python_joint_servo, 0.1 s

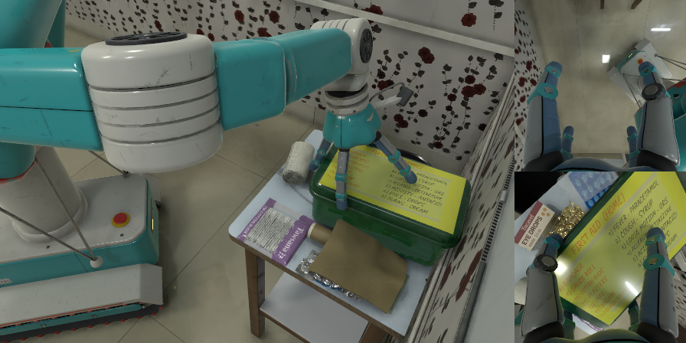R joints 114 61 -98 84 -93 72 0, 657 -297 574, 23 -19 -96, -64 -77 0, 126, tips 0 -72 123, 82 0 119, 0 74 122, -80 0 121. L joints 132 63 -65 112 -56 103 -5, 409 147 812, 0 0 -100, 0 -100 0, 126, tips 0 73 123, 73 0 123, 0 -73 123, -73 0 123. Torso joints 68. Camera 423 -684 1027, 12 67 -73, 98 -19 -2
right.servo_j([1.993, 1.063, -1.703, 1.468, -1.630, 1.265, -0.007])
right.gripper.move(0.126)
right.move_thumb(0.000, -0.072, 0.123)
right.move_index(0.082, 0.000, 0.119)
right.move_middle(0.000, 0.074, 0.122)
right.move_ring(-0.080, 0.000, 0.121)
left.servo_j([2.303, 1.106, -1.142, 1.957, -0.980, 1.793, -0.091])
left.gripper.move(0.126)
left.move_thumb(0.000, 0.073, 0.123)
left.move_index(0.073, 0.000, 0.123)
left.move_middle(0.000, -0.073, 0.123)
left.move_ring(-0.073, 0.000, 0.123)
torso.move(0.068)

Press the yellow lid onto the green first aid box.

right.servo_j([2.000, 1.066, -1.699, 1.468, -1.623, 1.276, -0.012])
right.move_thumb(0.000, -0.071, 0.123)
right.move_ring(-0.078, 0.000, 0.121)
